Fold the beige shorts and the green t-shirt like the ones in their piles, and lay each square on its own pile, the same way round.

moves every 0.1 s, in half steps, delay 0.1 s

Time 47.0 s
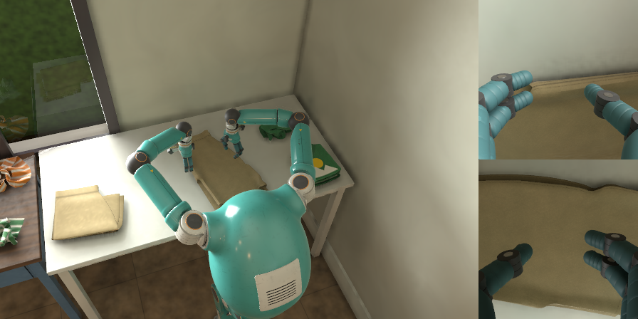C549 R511878586500600500573500432052t500465645i512534647m488534647e584812574 L459878565500600499469501595052t500535646i512466647m488466647e421804503

R512514500500520500500 L519510495502492500500
R510514500500520500500 L519512495500494500500
R510512500500518500500 L517514497500496500500
R510512500500516500500 L515514496500496500500
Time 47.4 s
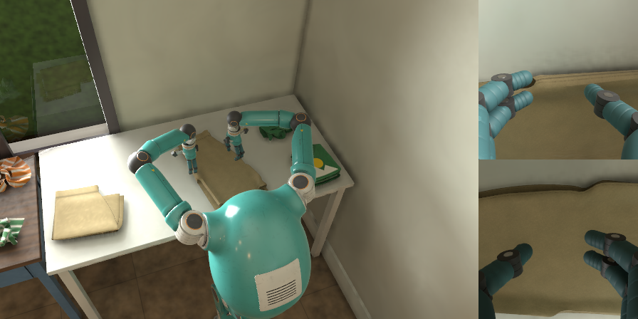C549 R513881586500600500562500422052t500465645i512534647m488534647e587813574 L463880565500600500465500594052t500535646i512466647m488466647e422805504

R508512499500516500500 L513512496500494500500e507496505
R508510499500516500500 L512512498
R508510501500514500500 L512512498500496500500
R508510501500512500500 L512512498500496500500
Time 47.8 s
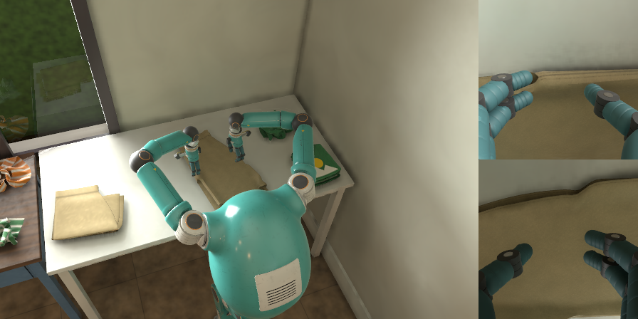C549 R515883586500600500554500416052t500465645i512534647m488534647e588814574 L465882564500600500462500593052t500535646i512466647m488466647e423805505

R506510501500510500500 L511510498500496500500
R506508499500510498500 L510508500
R506508499500510498500 L508508499500498500500
R506508501500510500500 L508508499500496500500
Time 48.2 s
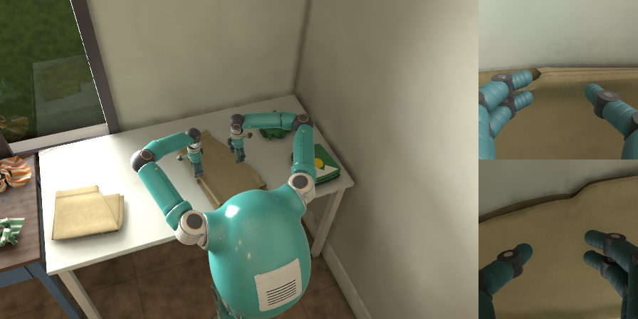C549 R516885586500600500547500412052t500465645i512534647m488534647e589814574 L467885564500600500460500592052t500535646i512466647m488466647e424805506

R506506501500510500500 L509508497
R504504501
hold
hold
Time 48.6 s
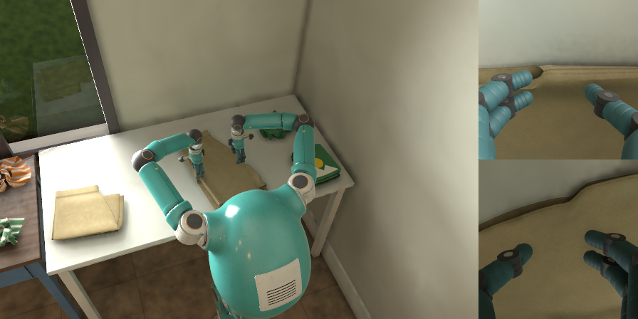C549 R517886586500600500542500409052t500465645i512534647m488534647e590815574 L469886563500600500458500591052t500535646i512466647m488466647e425806507

hold
R500504500 L506504503
R500510500 L513508508
R500520500 L522512512
R500526500 L526518512500498498500
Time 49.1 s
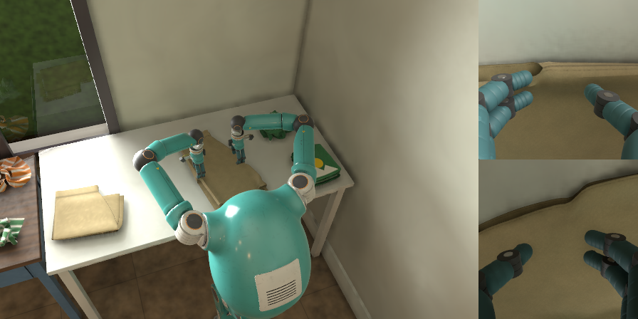C549 R517887586500600500542500409052t500465645i512534647m488534647e590815574 L471887565500600500458500591052t500535646i512466647m488466647e426807508

R500530500 L521526509
R502534500502500502500 L513530506
R500532502 L508532503
R500528500500500500500 L502532500
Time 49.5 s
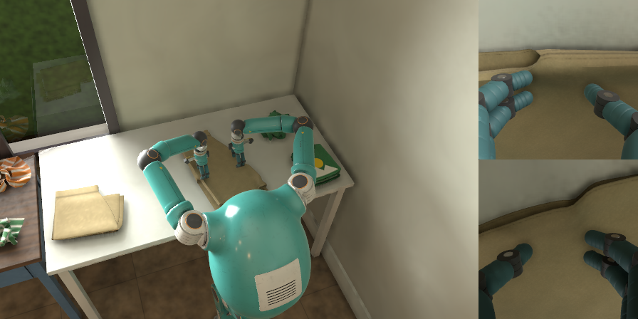C549 R517894586499600500542501409052t500465645i512534647m488534647e590819574 L475893566500600500458500591052t500535646i512466647m488466647e429810511

R500522500 L500526500
R500514500 L500518500
R500506500e498496500
hold
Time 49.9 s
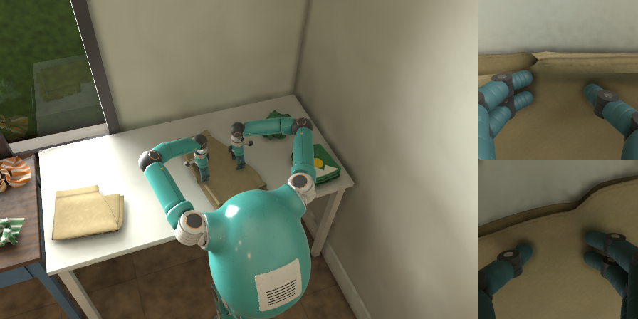C549 R517898586500600500542500409052t500465645i512534647m488534647e589821575 L475897566500600500457500590051t500535645i512466647m488466646e430813512

L500508500
Li500499500
hold
R500504502
R500506502
hold
Li500499500
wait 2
Rt500503500i500496500m500497500 Lt500497500i500503500m500503500
Rt500505500i500495500m500495500 Lt500495500i500505500m500505500
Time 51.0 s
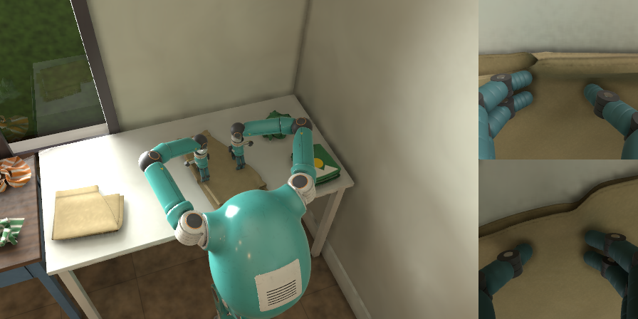C549 R517898586500600500542500409051t500465645i512534647m488534647e589820575 L475897566501600500457500591051t500535645i512466646m488466646e430813512

Ri500495500
Rt500505500i500495500m500495500 Lt500495500i500505500
Rt500505500i500495500m500495500 Lt500495500i500505500m500505500
Rt500505500i500495500m500495500 Lt500495500i500505500
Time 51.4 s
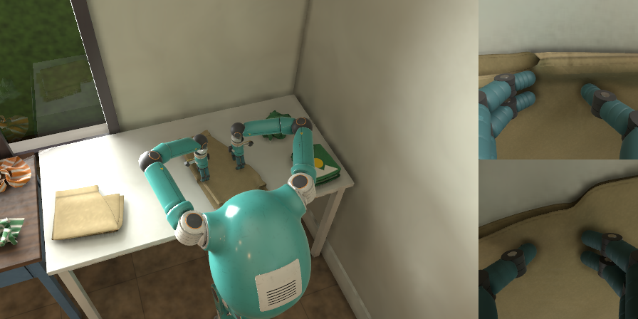C549 R517898586500600500542500409044t500470646i512531647m488530647e589820575 L475897567501600500457500591045t500532646i512470646m488469646e430813512

Rt500505500i500495500m500495500 Lt500495500i500505500m500504500
Rt500505500i500495500m500495500 Lt500495500i500505500m500504500
Rt500506500i500495500m500495500 Lt500495500i500505500m500504500
Rt500506500i500495500m500494500 Lt500494500i500505500m500504500
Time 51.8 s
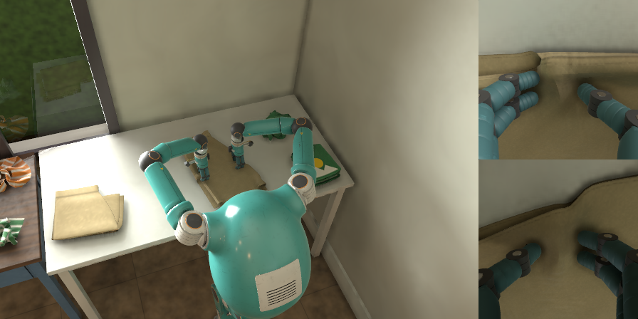C549 R517898586500600500542500409035t500474646i512527647m488526647e589820575 L475897567501600500457500590038t500528646i512474647m488472646e430813512

Rt500506500i500494500m500494500 Lt500494500i500505500m500504500
Rt500506500i500494500m500494500 Lt500494500i500505500m500504501
Rt500507500i500494500m500494500 Lt500494500i500505500m500504501
Rt500507499i500494499m500494499 Lt500494499i500505500m500505500
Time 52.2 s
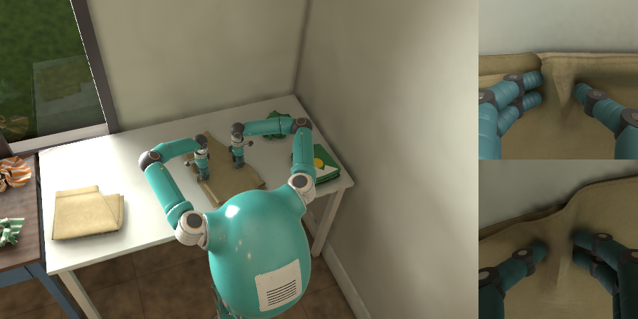C549 R517898586500600500542500409025t500480646i512522647m488522647e589820575 L475897567500600501457500590030t500524646i512478647m488476647e430813512

Rt500507499i500494499m500494499 Lt500493500i500506500m500506500
Rt500507499i500494499m500494499 Li500506500m500506500
Ri500495500m500495500 Lt500494500i500506500m500505500
Rt500506499i500495500m500495500 Lt500498499i500506499m500506499
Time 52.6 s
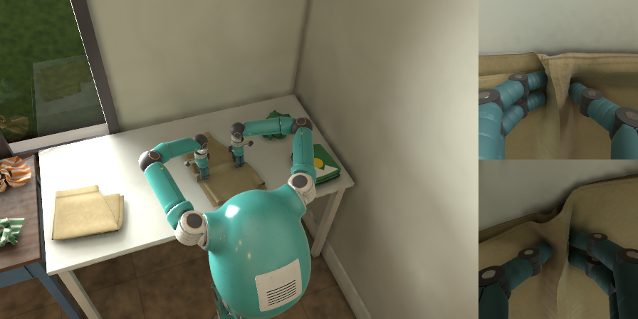C549 R517898586500600500542500409014t500486646i512517646m488517647e589820575 L475897567501600501458500591020t500519646i512482647m488480647e430813512

Rt500501499i500495500m500495500 Li500507499m500506500
Ri500494500m500494500 Li500507499
Ri500494500m500494500 Lm500505500
Ri500493499m500494499 Lt500499500i500506500m500506500
R500506502t500501500i500493499m500493499 Li500506500m500506500
Ri500498499m500493499 Li500506500m500506500
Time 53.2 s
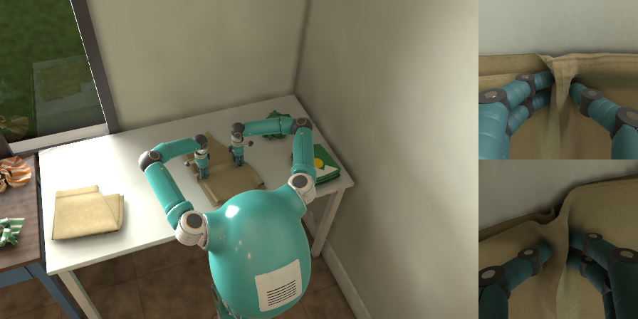C549 R517898586500600500542500409011t500485646i512514648m488512648e589820574 L475897566501600500458500591015t500519646i512488647m488485647e430813512

Rm500493499 Li500507499m500501499
Rm500493499 Li500508499
Rt500507497i500494498m500494497 Lt500495498i500506497m500505498
Rt500517492i500486494m500487493 Lt500484493i500513493m500514495
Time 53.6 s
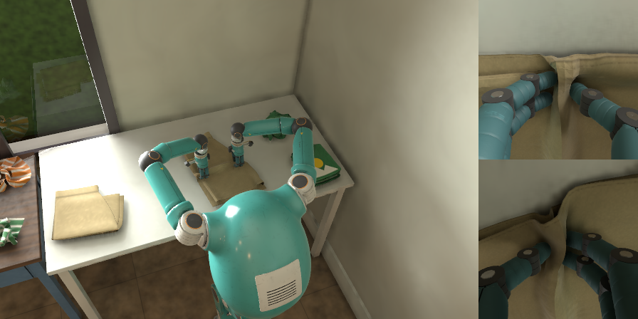C549 R517898586500600500542500409010t500484646i512513647m488509648e589820575 L475896566501600500457500591013t500520646i512491648m488487647e430813512

Rt500527486i500479491m500479489 Lt500474488i500520489m500521491
Rt500528484i500479490m500478488 Lt500472486i500522488m500521490
Rt500526485i500482491m500479489
hold
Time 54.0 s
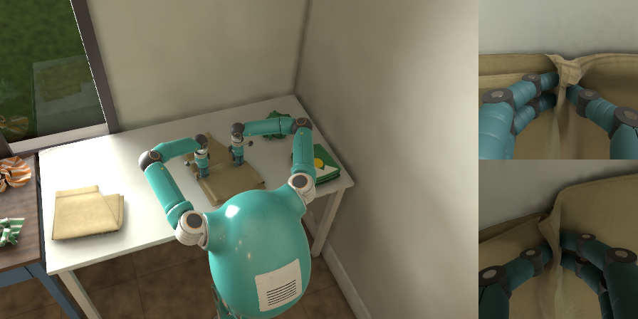C549 R517898586500600500542500409002t500488645i512507645m488506646e589820575 L475896567501600500458500591004t500514644i512494646m488493645e430813512

hold
R502498500 L498504498
R502492500 L498496498t500476487
R500486502 L496492499
R500484502 L496488499
R500482500 L498484500
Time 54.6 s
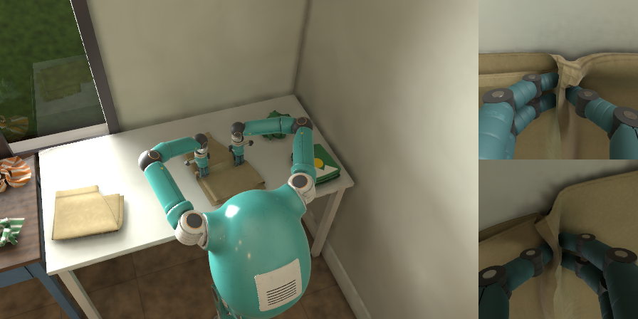C549 R517897586500600500542500409001t500488644i512507645m488507646e589820574 L475895567501600500458500591003t500514644i512494646m488493645e430812512

R500482500 L500482500
R500480500 L500480500
R500478500 L500478500
R500476500 L500476500
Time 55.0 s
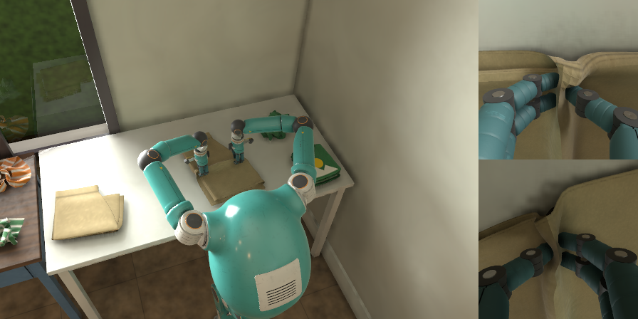C549 R517893586500600500542500409001t500488644i512506645m488507646e590818574 L475892566501600500458500591002t500514644i512495646m488494645e429810511

R500474500 L500474500
R500472500 L500470500
R500470500 L500470500
R500466500 L500468500500502502500
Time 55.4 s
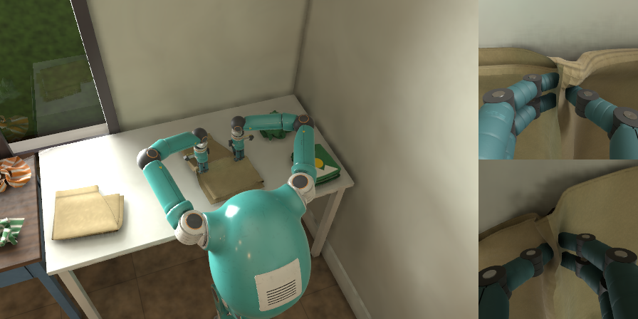C549 R517887586500600500542500409001t500488644i512506645m488507646e590815574 L475886566501600500458500591002t500514644i512495646m488494645e429807510

R500464500 L500466500
R502464500 L500462500
R500460500 L500460500
R500456500 L500458500
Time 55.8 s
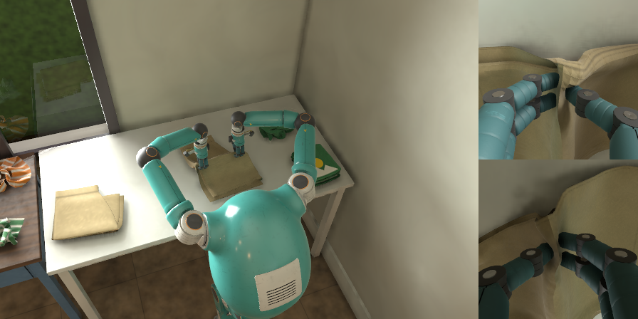C549 R517879586500600500542500409001t500488644i512506645m488507646e591812573 L475878566500600500458500591002t500514644i512495646m488494645e429804509

R500454500e500490498 L500454502e505472493
R500452500502502500500e501470494 L498450502504500503500
R500448500506502503500 L500446502507500505500
R500440500510500504500 L500442502510500504500
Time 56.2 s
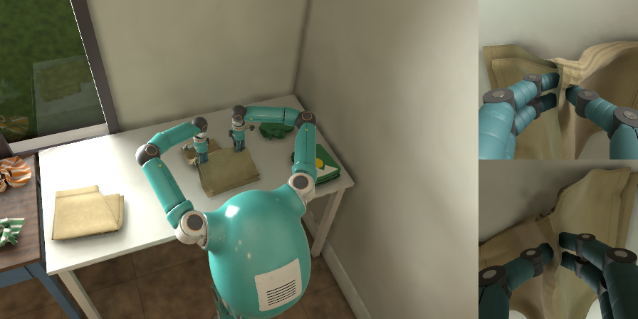C549 R517870586500600501542501409001t500488644i512506645m488507646e591808572 L475869567499600501458499591002t500514644i512495646m488494645e430798508

R499438504512500504500 L497440504510500504500
R497436506512500504500 L497436506509500506500
R497436508510500504500 L497434508509500506500
R496436510509500506500 L496436510511500506500
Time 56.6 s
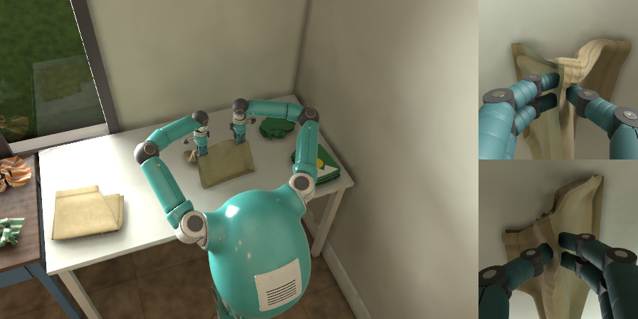C549 R517856587496600509541509409001t500488644i512506645m488507646e593801570 L474855568496600508459491591002t500514644i512495646m488494645e430791505

R496436512511500506500 L496438514512500504500
R494440511512500504500 L494440513512500504500
R494446511510500504500 L494448513509500506500
R497468508506500503500 L495470507
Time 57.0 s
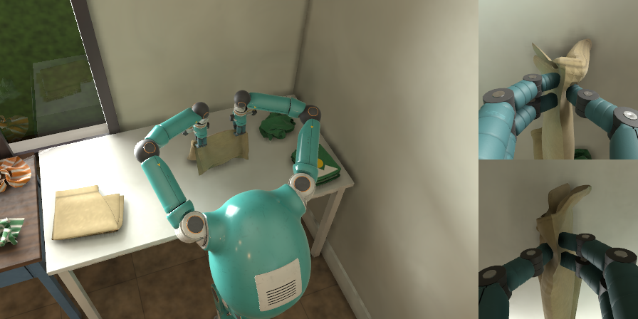C549 R516843590493598516541518411001t500488644i512506645m488507646e593796568 L473842570493598516459482590002t500514644i512495646m488494645e431786502

L497490504
L500498500502500500500
hold
hold
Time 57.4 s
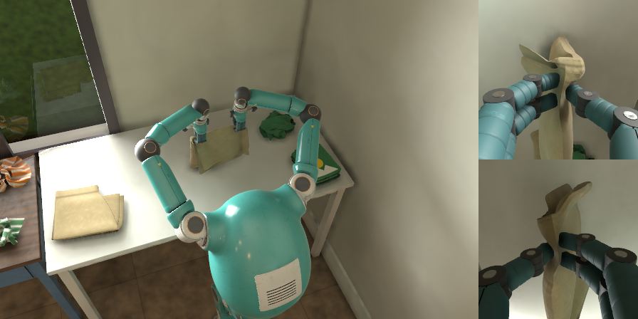C549 R515839591491598519541521411001t500488644i512506645m488507646e593794568 L473838571491598518459479589002t500514644i512495646m488494645e432784501

L500500500
R497492504502500500500 L499494504502500500500
R494478509508500503500 L496478510506500503500
R494468513512500504500 L494466515511500506500e509478491
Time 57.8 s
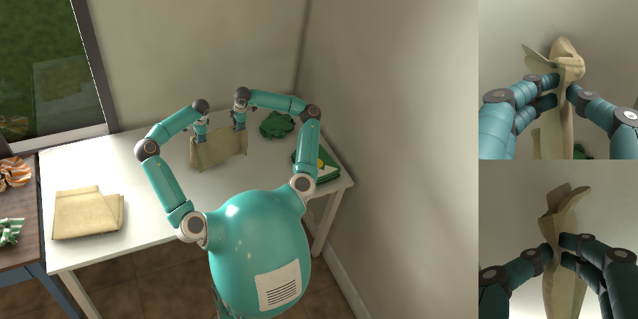C549 R515838591491598519541521411001t500488644i512506645m488507646e593794568 L473838572491598519460479589002t500514644i512495646m488494645e432784501

R493468517513500506500 L491468517513500506500
R491472521513500506500 L491474521513500506500
R490478527515500506500 L488478526515500506500
R487478530515500506500 L487478530515500506500
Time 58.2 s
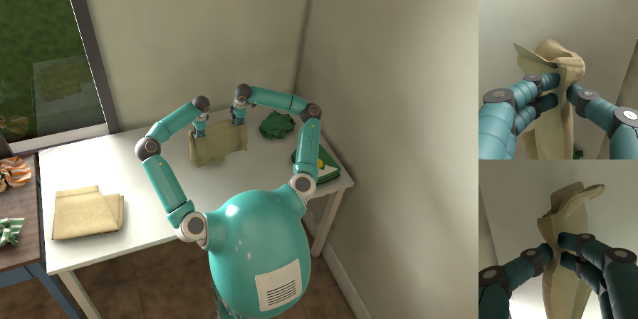C549 R513832595487595528540530413001t500488644i512506645m488507646e593792567 L471831575487595528461469587002t500514644i512495646m488494645e434780500

R485478532513500506500 L484480534513500506500
R482480534513500506500 L484482536513500506500
R482484538513500506500 L482484538513500506500
R484486540513500506500e490494498 L482484538513500506500
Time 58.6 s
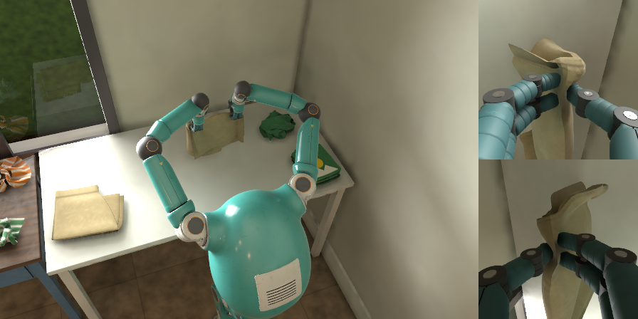C549 R510827602483591537538541417001t500488644i512506645m488507646e591792567 L467827583483591537462459583002t500514644i512495645m488494645e435780500

R484486538513500506500 L482486538511500506500
R484486536512500504500 L484488538511500506500
R484490538510500504500 L484490538512500504500
R484494538510500504500 L484494536510500504500
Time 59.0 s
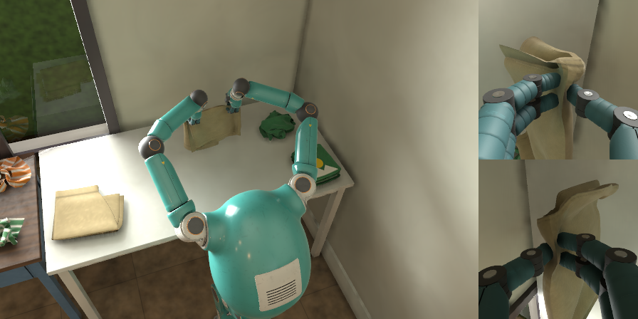C549 R506824611479587545536549421001t500488644i512506645m488506646e589791567 L463824591479587545464451579002t500514644i512495645m488494645e437781502

R484494536509500506500 L484494534510500504500
R485494532509500506500 L485494532509500506500
R487494530508500503500 L487494530508500503500
R487496528508500503500 L487496528508500503500
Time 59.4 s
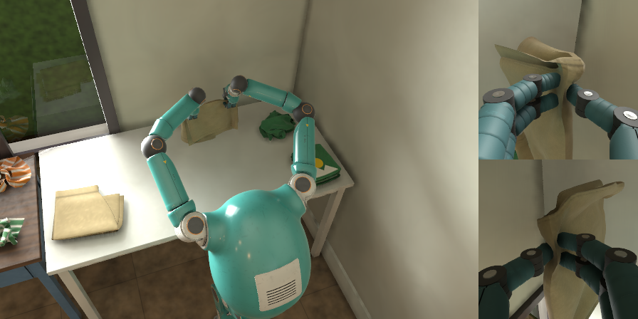C549 R502823619477583550535555424001t500489644i512506645m488506646e586792568 L460822599476583550466444576002t500514644i512495645m488494645e438782504

R488496526508500503500 L488496526508500503500
R488498524508500503500 L488498524508500503500
R490498523 L490498523506500503500
R493498521506502503500 L490498523506500503500
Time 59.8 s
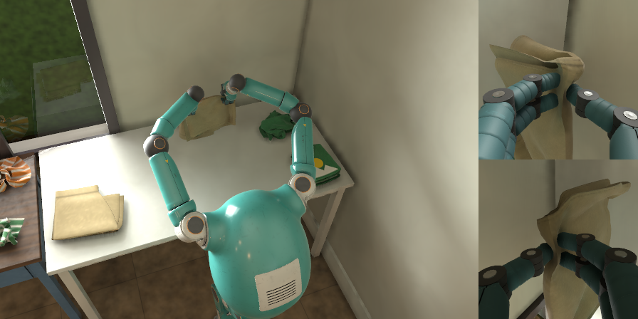C549 R499822625475580554534560427001t500488644i512506645m488506646e583793568 L457821605475580554467440573002t500514644i512495645m488494645e440784507

R491498521 L491498521506500503500
R491500519506500501500 L491498519
R491500519506500501500 L491500517504500503500
R494498515504500503500 L494500515506500501500
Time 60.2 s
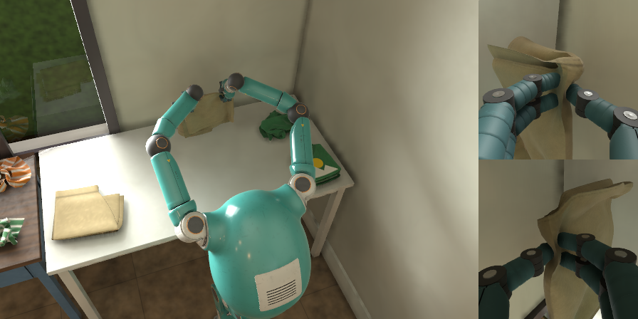C549 R497822629474578557533563429001t500488644i512506645m488506646e580794569 L455821610473578557468438571002t500514644i512495645m488494645e442786509

R497498508 L497498508504500501500
hold
L500498498
hold
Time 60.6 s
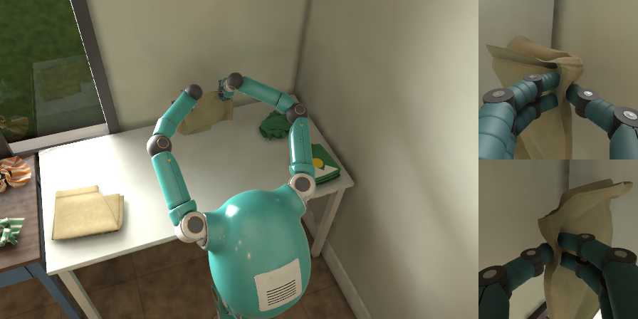C549 R496822631473577558532564430001t500488644i512506645m488506646e579794569 L454821612473577558468436570002t500514644i512495645m488494645e442786509

hold
hold
hold
hold
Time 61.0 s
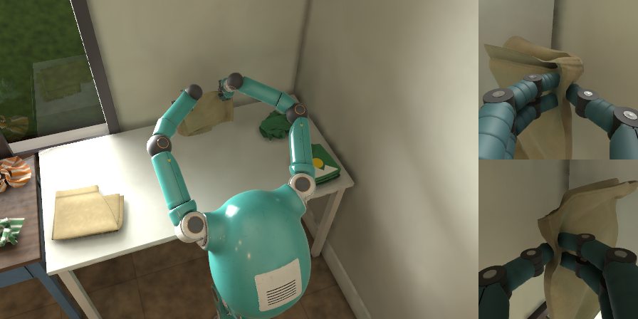C549 R496822631473577558532564430001t500488644i512506645m488506646e579794569 L454821612473577558468436570002t500514644i512495645m488494645e442786509

hold
hold
hold
hold
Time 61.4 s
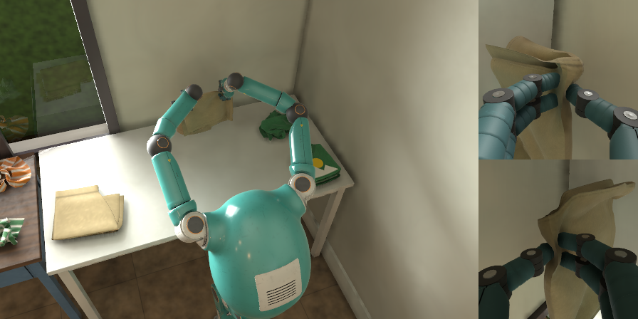C549 R496822631473577558532564430001t500488644i512506645m488506646e579794569 L454821612473577558468436570002t500514644i512495645m488494645e442786509

hold
hold
hold
hold
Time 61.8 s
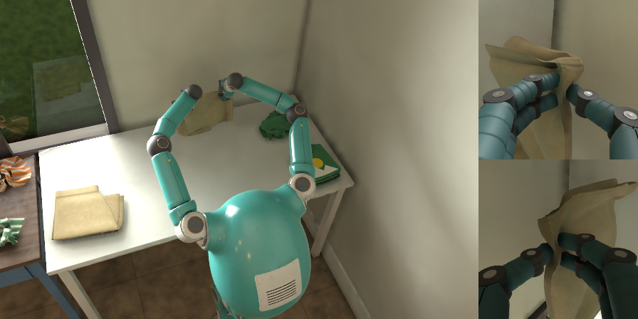C549 R496822631473577558532564430001t500488644i512506645m488506646e579794569 L454821612473577558468436570002t500514644i512495645m488494645e442786509

hold
hold
hold
hold
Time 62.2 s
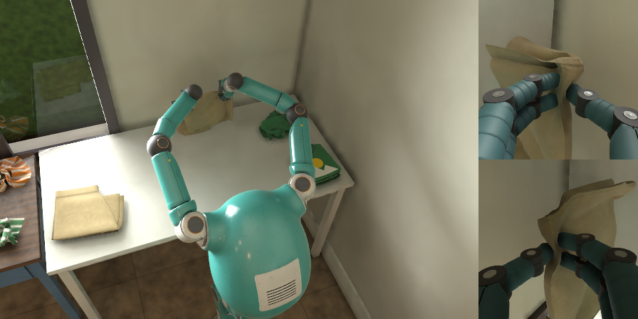C549 R496822631473577558532564430001t500488644i512506645m488506646e579794569 L454821612473577558468436570002t500514644i512495645m488494645e442786509

hold
hold
hold
hold
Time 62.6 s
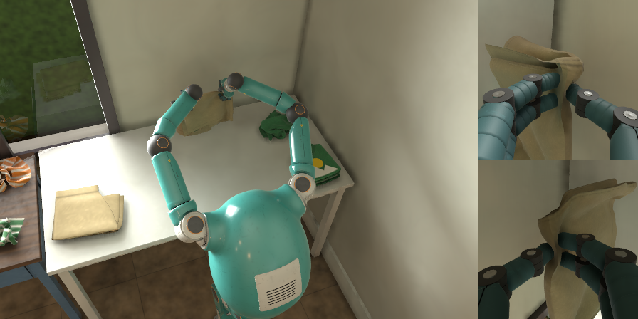C549 R496822631473577558532564430001t500488644i512506645m488506646e579794569 L454821612473577558468436570002t500514644i512495645m488494645e442786509

hold
hold
hold
hold
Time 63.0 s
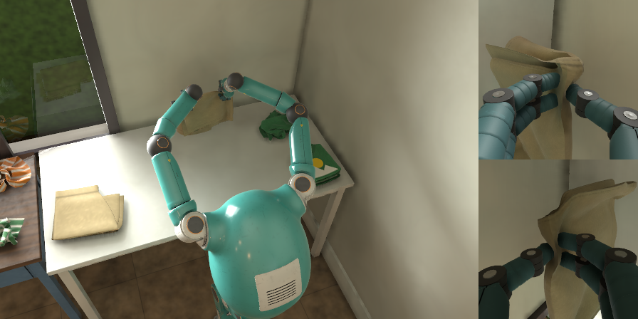C549 R496822631473577558532564430001t500488644i512506645m488506646e579794569 L454821612473577558468436570002t500514644i512495645m488494645e442786509

hold
hold
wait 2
B500502500
B499504499
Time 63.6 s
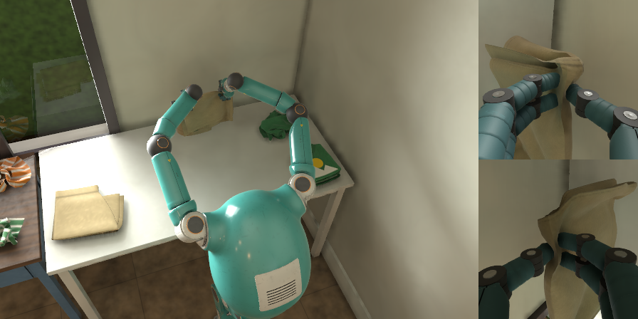C549 R496822631473577558532564430001t500488644i512506645m488506646e579794569 L454821612473577558468436570002t500514644i512495645m488494645e442786509

B498505499
B498507498
B498510498
B498512498
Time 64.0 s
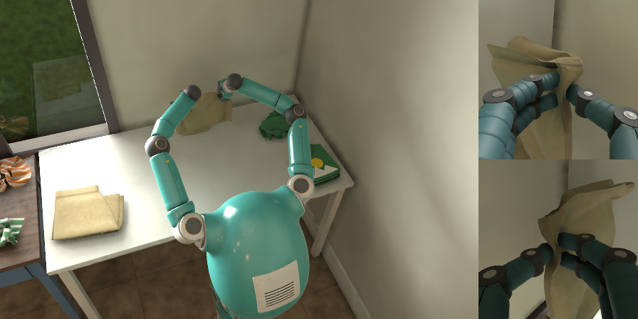C549 R495822630473577558532564430001t500488644i512506645m488506646e578794567 L453821610473577558469436570002t500514644i512495645m488494645e440786508

B497514498
B496516497
B495518496
B495520496
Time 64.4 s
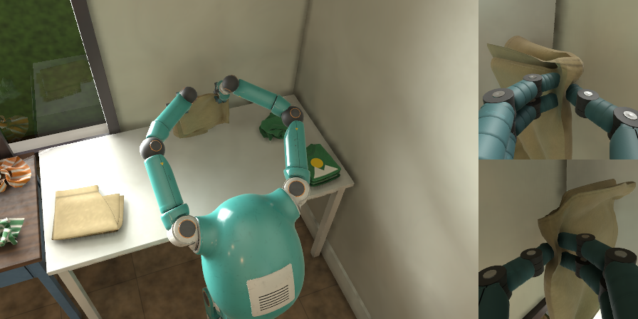C549 R491822626474577559531564430001t500488644i512506645m488506646e574794563 L449821607474577559469436570002t500514644i512495645m488494645e436786505

B495522496
L498500500 B495524495
B495526495
B494527495
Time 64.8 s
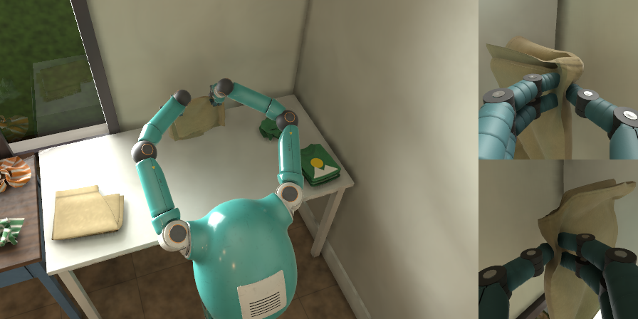C549 R486822621475577559530564429001t500488644i512506645m488506646e568794557 L443821602474577559470436571002t500514644i512495645m488494645e429786501

B493529495
B493530494
B493531494
B492533493
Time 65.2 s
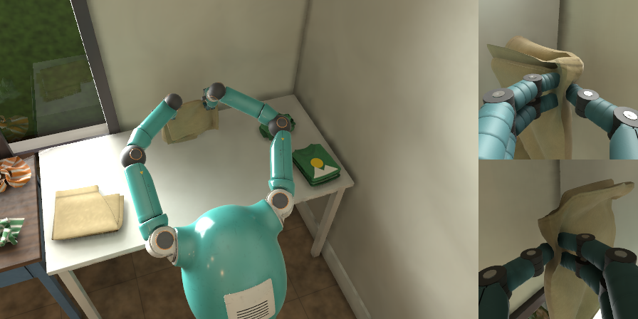C549 R478822614476577559529564429001t500488644i512506645m488506646e559794549 L435821596475577559471436571002t500514644i512495645m488494645e420787495

B492535493
B492536493
B492536493
B492537493
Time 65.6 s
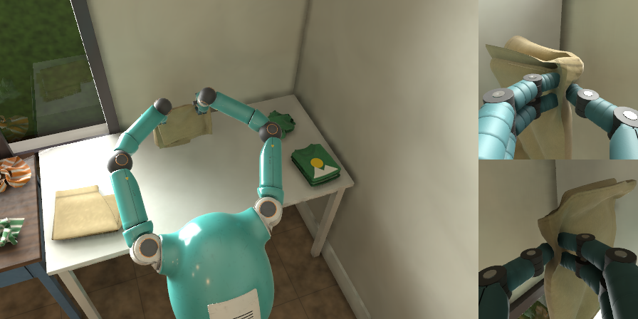C549 R468822604477577560527564428001t500489644i512506645m488506646e546794537 L424821588477577560473436572002t500514644i512495645m488494645e405786486

B491538493
B491539493
B491539492
B491540492
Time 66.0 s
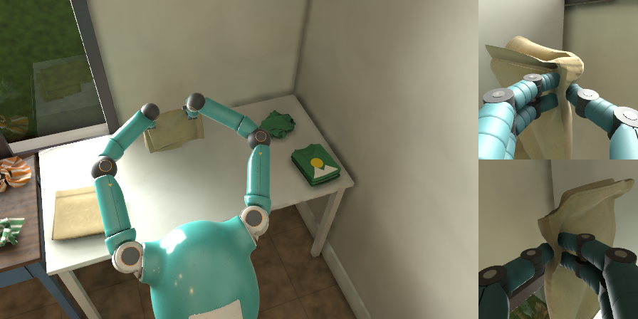C549 R459822597478577560526564428001t500489644i512506645m488506646e538794529 L415821581478577560474436572002t500514644i512495645m488494645e396787481

B491541492
B491541492
B491541492
B490541492
